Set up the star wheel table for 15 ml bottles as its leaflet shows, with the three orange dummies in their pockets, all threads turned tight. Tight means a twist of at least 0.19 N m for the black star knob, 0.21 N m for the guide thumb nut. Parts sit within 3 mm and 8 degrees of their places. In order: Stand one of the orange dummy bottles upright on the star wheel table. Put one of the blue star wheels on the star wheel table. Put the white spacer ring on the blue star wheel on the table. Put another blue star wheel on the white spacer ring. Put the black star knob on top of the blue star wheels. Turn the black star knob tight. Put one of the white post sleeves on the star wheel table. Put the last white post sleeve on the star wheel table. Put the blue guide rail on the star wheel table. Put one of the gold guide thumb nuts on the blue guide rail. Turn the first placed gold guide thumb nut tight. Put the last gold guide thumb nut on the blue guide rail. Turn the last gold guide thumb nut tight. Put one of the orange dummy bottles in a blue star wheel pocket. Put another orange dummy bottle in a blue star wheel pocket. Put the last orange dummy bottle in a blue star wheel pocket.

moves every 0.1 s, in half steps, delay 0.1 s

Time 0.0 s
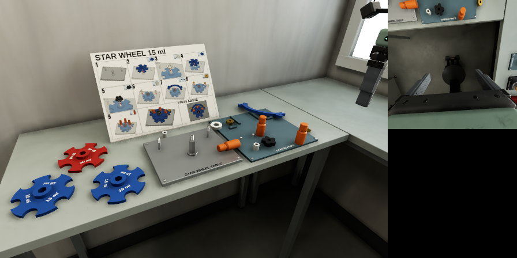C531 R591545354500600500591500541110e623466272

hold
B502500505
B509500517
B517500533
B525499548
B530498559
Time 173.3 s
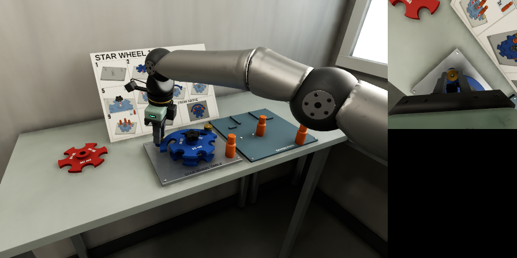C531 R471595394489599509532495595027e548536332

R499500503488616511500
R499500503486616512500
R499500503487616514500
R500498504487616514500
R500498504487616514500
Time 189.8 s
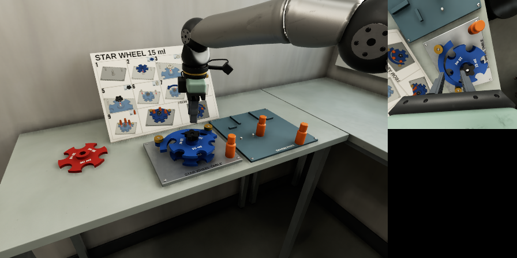C531 R499580401496600504516504401038e560512331

R607494529502458487500
R606496531502458487500
R606496531502458487500
R606496531502458487500
R606496531503458489500
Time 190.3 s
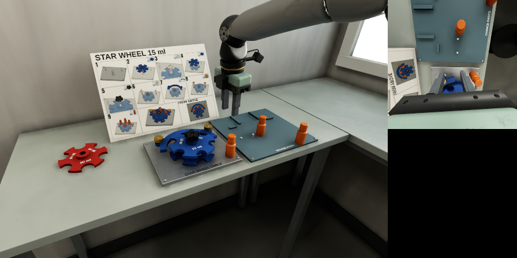C531 R529579409505600506554503416038e573500332

R606496531506458490500
R600498530506462490500
R585504527504466491500
R552518517503478494500
R519528506
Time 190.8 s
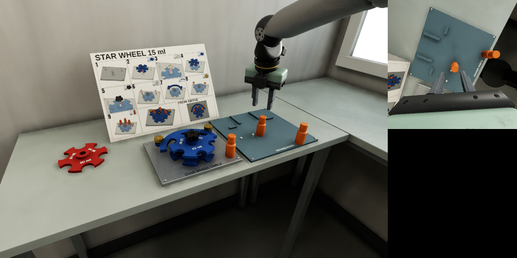C531 R555579417510599513580500440038e586492332

R503520501
R500508500500500500500
hold
hold
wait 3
R499510498
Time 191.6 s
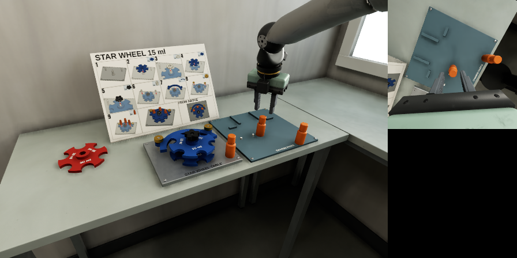C531 R556582417510598514581500441038e586492333

R499522498
R499530498
R500530500
R502528499
R502524499
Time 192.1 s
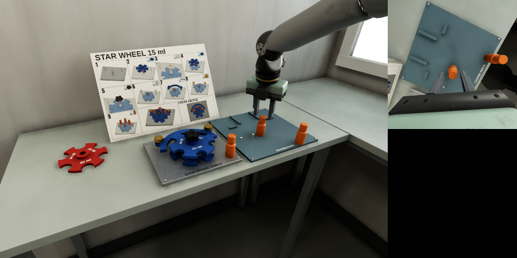C531 R555588417510598514581500441038e585494334

R500518500
R498510501
R500504500
hold
hold
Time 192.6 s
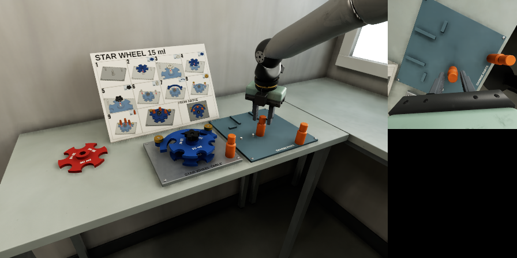C531 R556592417510598514581500441038e584495335

R500500500500500500462
hold
hold
hold
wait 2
R500484500
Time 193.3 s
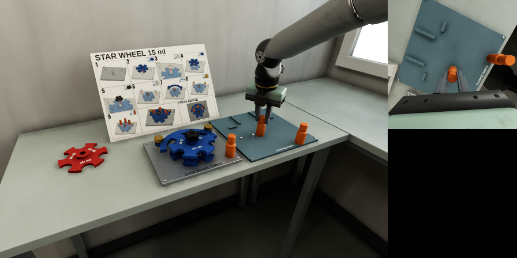C531 R556592417510598514581500441021e584495335

R495468498500498500500
R472452495500490500500e504488491
R447446490500480500500
R422458486500472500500
R405476481500464500500
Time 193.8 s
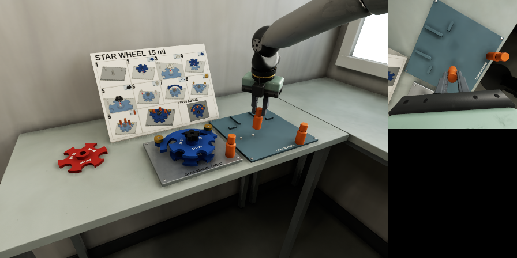C531 R550583416509598515585500448021e585493333

R398486480500462500500
R398484480500462500500
R398484480500460500500
R398484480500460500500
R400484479500462500500
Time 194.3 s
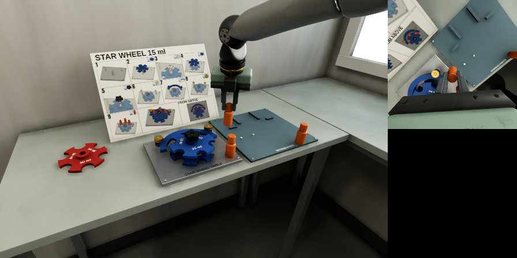C531 R525578411505598517597499477021e576498332

R400486479500462500500
R401486481501462502500
R409490483501466502500
R432506487500474500500
R457522492500484500500
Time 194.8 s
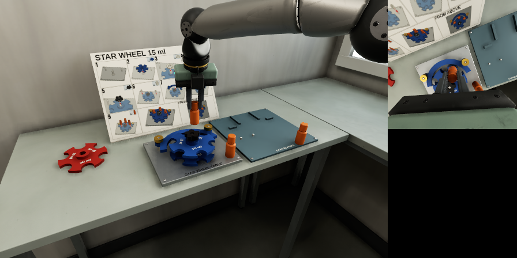C531 R498574405498598517599500513021e563510333

R480528497
R492526498500498500500
R497516499
R500506500
hold
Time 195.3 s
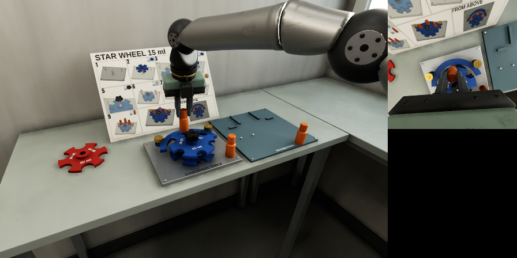C531 R489580404497598517597499524021e559516334

hold
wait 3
R500506500
R500510500
R500516500
R500520500
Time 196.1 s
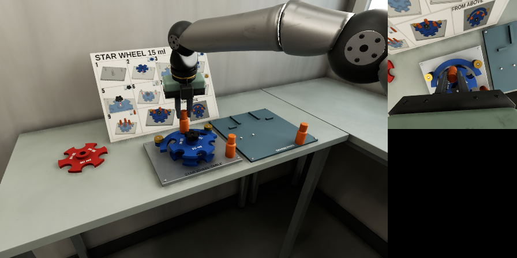C531 R490581404497598517597499524021e559516334

R500526500
R500532500
R500534500
R500528500
R500520500
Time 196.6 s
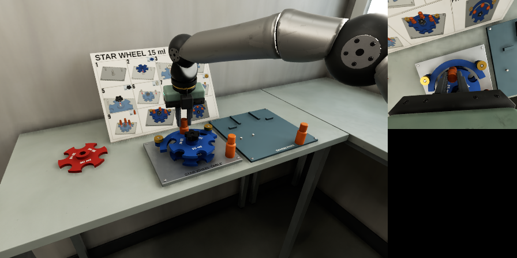C531 R490588404497599517597499524021e559518334

R500512500
R500506500
hold
hold
R500502500500500500512
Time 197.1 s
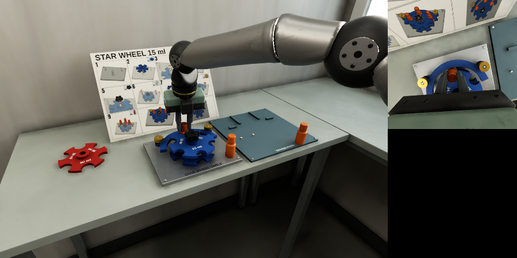C531 R490591403497598517597499524021e559518335

hold
hold
hold
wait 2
R500484500
R502464499500498500500
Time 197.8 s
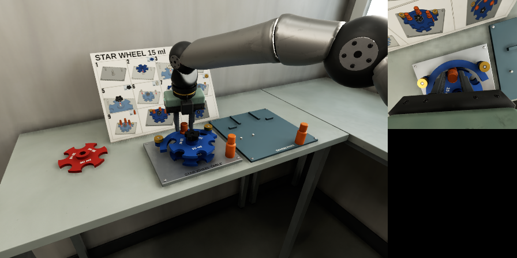C531 R490592403497598517597499524033e559518335

R514440492498494501500
R534430484497488499507
R563448470495476498500e566414487
R585478456495468498500e584404484
R599494451494464497500e586410478
